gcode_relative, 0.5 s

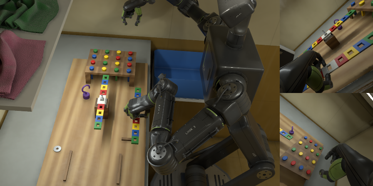R 420 -354 278, 0 0 -100, 100 0 0, 21, tips 15 21 125, 15 72 125, 6 43 74, -10 40 66, -21 39 59. L 370 78 83, 3 0 -100, -100 5 -3, 13, tips 17 -26 107, 17 -65 108, 6 -44 64, -10 -41 57, -21 -40 52. Base. Camera 388 1103 1161, -2 -74 -67, -100 -3 6

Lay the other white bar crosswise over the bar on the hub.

T2 G91 G1 X53.2 Y-18.0 Z29.4 A-0.2 B1.0 C-19.2 S0.0
T2 M100 (ring) -0.4 -1.2 -0.8
T2 M100 (little) -0.3 -0.8 -0.9
